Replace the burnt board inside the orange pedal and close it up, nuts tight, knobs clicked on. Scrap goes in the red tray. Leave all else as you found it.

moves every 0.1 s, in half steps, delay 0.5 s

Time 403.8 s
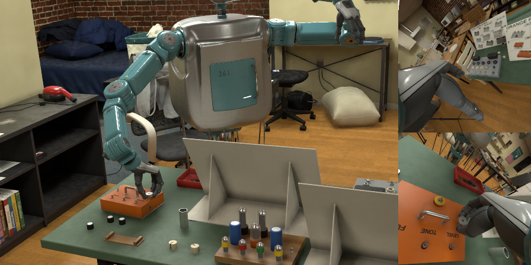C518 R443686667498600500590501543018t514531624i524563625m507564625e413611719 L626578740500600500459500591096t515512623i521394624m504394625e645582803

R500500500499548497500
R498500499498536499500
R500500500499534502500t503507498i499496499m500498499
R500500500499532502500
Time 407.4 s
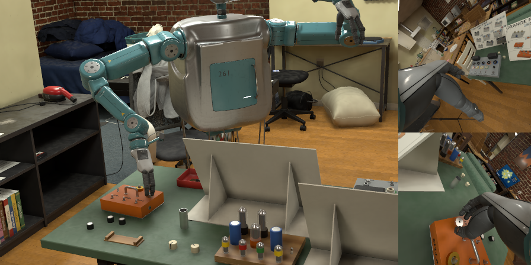C518 R444683668499600501532501405030t515525624i524569626m506569625e395593734 L626578740500600500459500591096t515512623i521394624m504394625e645582803

R501500498500464500500
R503500499500456500500
R502502501500442500500e512530491
R502500501501434498500
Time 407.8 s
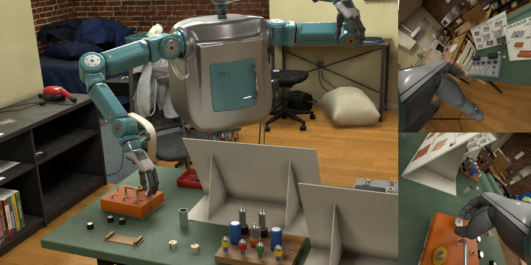C518 R443682667499600501559501419030t515525624i524569626m506569625e395590732 L626578740500600500459500591096t515512623i521394624m504394625e645583803

R501498498501424498500
R501500498500408500500
R501500498500396500500
R500502500501392503500
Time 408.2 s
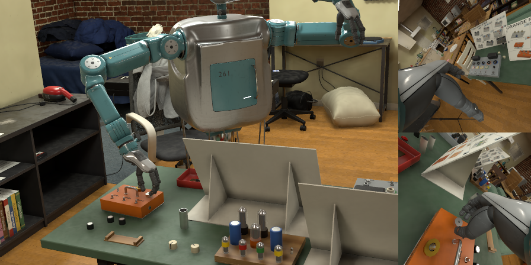C518 R443683667499600500582501443030t515525624i524569626m506569625e397595731 L626578740500600500459500591096t515512623i521394624m504394625e645582803

R500502500501392503500
R501500498501392503500
R501504498501404503500
R500512500500430504500
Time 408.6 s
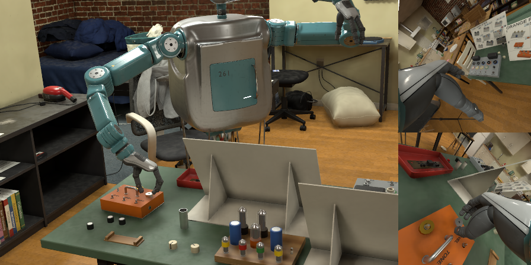C518 R443682667500600500600500502030t515525624i524569626m506569625e406608724 L626578740500600500459500591096t515512623i521394624m504394625e645582803

R497518501500456504500
R498518499501476503500
R500512500501488503500
hold
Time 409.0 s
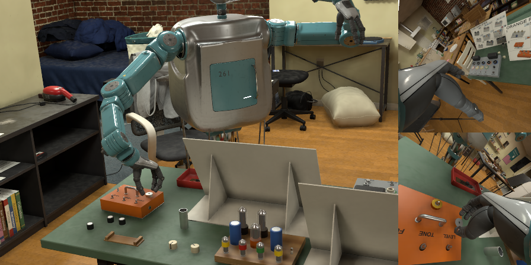C518 R444682667501600500569499572030t515525624i524569626m506569625e424613711 L626578740500600500459500591096t515512623i521394624m504394625e645582803

R498502499499498502500
hold
hold
R500500500500502500500t500506500i500494500m500496501
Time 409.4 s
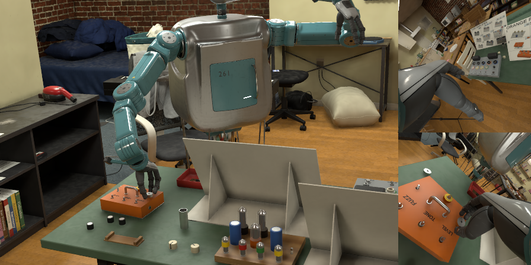C518 R444686667500600501545499589030t515525624i524569626m506569625e431614707 L626578740500600500459500591096t515512623i521394624m504394625e645582803

R500500500
R500500500500504500500t500506500i500494500m500496500
R500500500500504500500t500505500i500495500m500494500
R500500500500506500500t500503499i499498499m500498499
